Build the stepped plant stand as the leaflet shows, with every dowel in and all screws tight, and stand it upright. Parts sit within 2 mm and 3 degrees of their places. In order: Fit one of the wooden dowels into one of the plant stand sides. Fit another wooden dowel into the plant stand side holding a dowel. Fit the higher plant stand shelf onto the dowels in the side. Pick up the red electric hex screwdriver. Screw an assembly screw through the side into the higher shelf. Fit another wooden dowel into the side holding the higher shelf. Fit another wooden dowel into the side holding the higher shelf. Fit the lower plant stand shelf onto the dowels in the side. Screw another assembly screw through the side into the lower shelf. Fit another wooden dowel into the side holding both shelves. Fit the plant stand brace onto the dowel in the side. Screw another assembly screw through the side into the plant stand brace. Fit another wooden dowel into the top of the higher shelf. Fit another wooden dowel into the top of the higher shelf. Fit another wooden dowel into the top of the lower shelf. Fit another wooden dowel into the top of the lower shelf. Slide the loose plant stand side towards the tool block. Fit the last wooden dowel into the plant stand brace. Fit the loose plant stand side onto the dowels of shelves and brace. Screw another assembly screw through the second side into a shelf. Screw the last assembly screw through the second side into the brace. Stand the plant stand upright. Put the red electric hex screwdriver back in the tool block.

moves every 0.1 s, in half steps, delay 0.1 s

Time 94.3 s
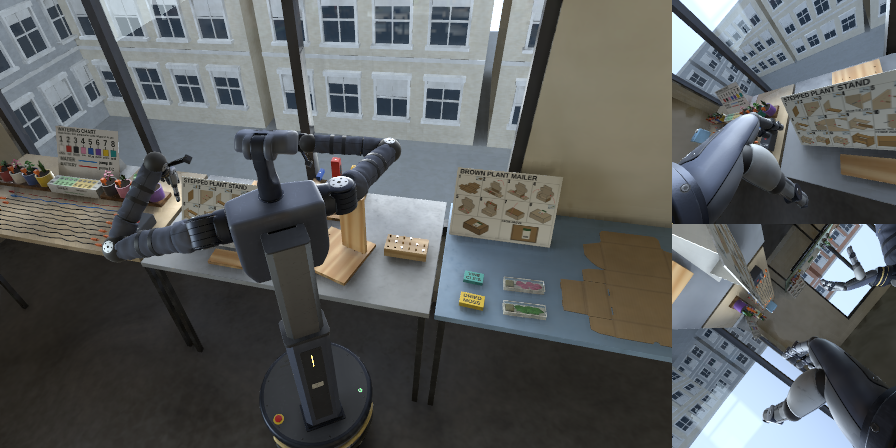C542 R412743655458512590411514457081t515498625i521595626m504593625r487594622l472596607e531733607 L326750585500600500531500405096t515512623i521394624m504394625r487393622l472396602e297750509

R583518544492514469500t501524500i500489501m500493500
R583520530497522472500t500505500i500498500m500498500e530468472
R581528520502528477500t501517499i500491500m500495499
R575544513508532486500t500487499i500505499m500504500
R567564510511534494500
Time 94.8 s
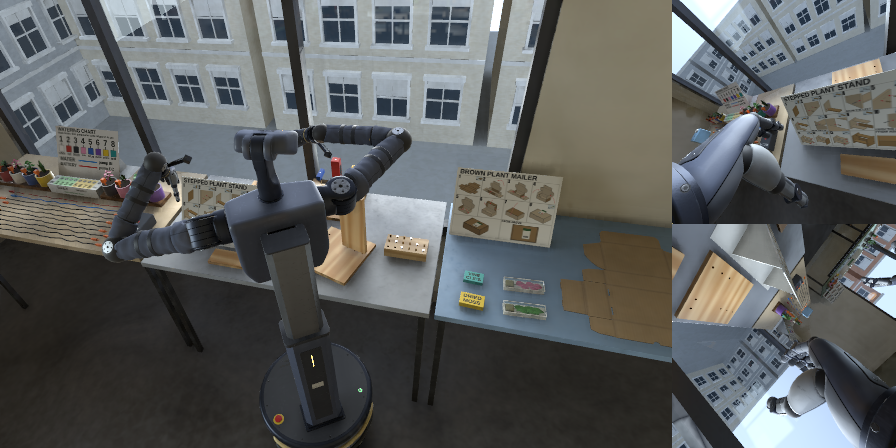C542 R437751666481524595411537473057t516515625i521586626m504588625r487593622l473595607e541724598 L326750585500600500531500405096t515512623i521394624m504394625r487393622l472396602e297750509

R559578512514532501500t499486499
R551586515515530505500
R546592516514528508500
R542594519514526508500
R538596522512522508500e494554499
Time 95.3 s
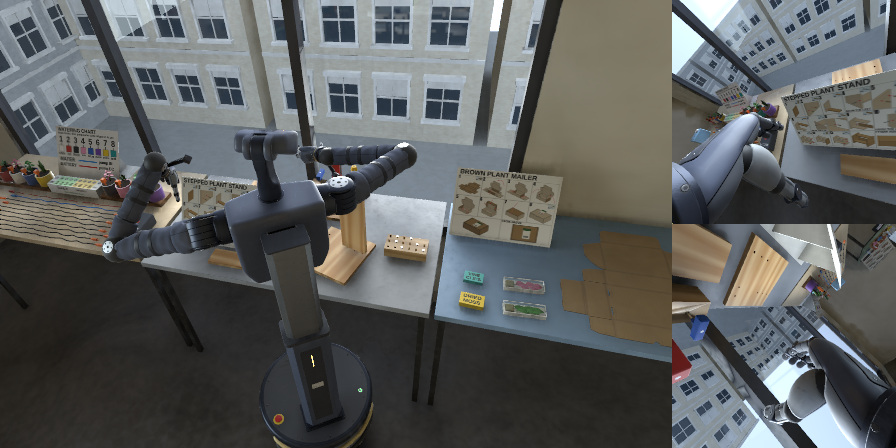C542 R453773671508512599407535503076t515501624i521592625m504592625r487593622l473595607e543740596 L326750585500600500531500405096t515512623i521394624m504394625r487393622l472396602e297750509

R536598522510520510500e486552502
R534598522510520510500
R535598524510520508500
R533596525510518508500
R531594525508516509500
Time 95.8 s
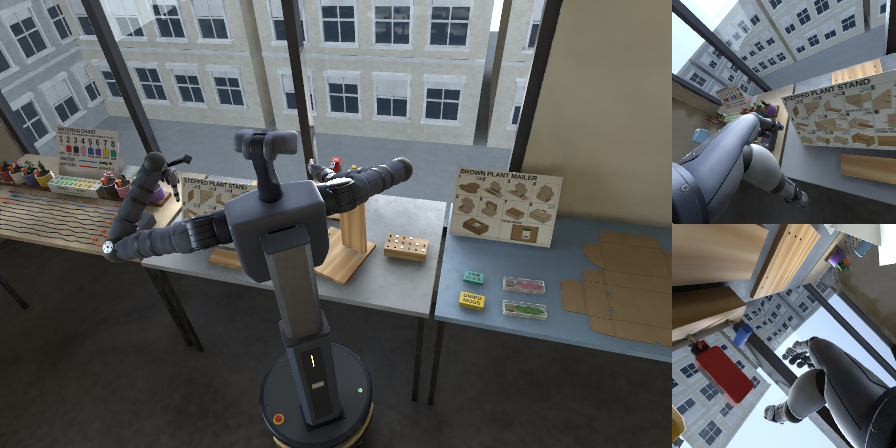C542 R463799677526505596407526524076t515501624i521592625m504592625r487593622l473595607e538756596 L326750585500600500531500405096t515512623i521394624m504394625r487393622l472396602e297750509

R526582522508514509500e470546505
R521564517505512507500
R512536508503506504500
R503512504
hold
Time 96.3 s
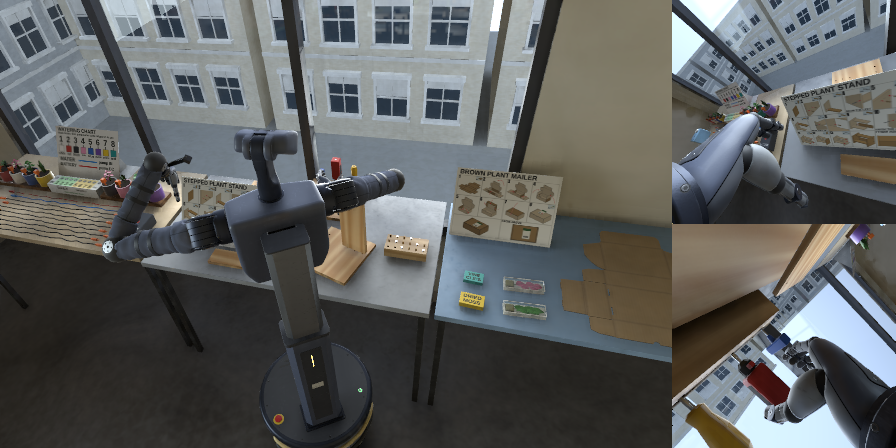C542 R469816681536502593408519535076t515501624i521592625m504592625r487593622l473595607e533764597 L326750585500600500531500405096t515512623i521394624m504394625r487393622l472396602e297750509

hold
hold
hold
R510500521
R517500540
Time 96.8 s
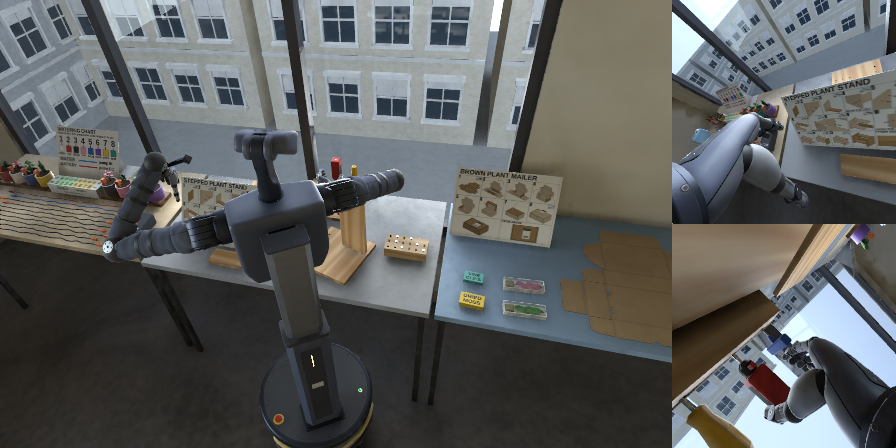C542 R469816683535502594408519534076t515501624i521592625m504592625r487593622l473595607e532764597 L326750585500600500531500405096t515512623i521394624m504394625r487393622l472396602e297750509

R521500551
R522502553
R522502553
R519500551
R519500549
